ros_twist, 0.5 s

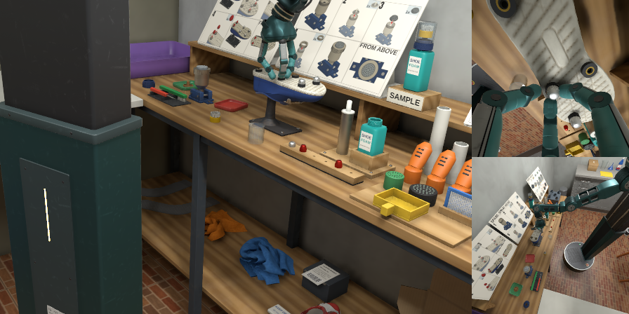R 612 -51 177, 0 -16 -99, 16 -97 16, 16, tips 0 -23 153, 18 10 153, -4 2 148. Base. Camera -696 -640 504, 81 44 -38, 50 -86 6

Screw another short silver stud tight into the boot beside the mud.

twist: {linear: {x: -0.001, y: 0.000, z: 0.001}, angular: {x: 0.21, y: -0.09, z: -2.11}}
gripper: {position: 0.002}
thumb: {thumb_x: 0.000, thumb_y: -0.001, thumb_z: 0.002}
index: {index_x: -0.004, index_y: 0.004, index_z: 0.001}
middle: {middle_x: 0.001, middle_y: 0.006, middle_z: 0.003}
cmd_vel: {linear: {x: -0.001, y: 0.000}, angular: {z: 0.006}}
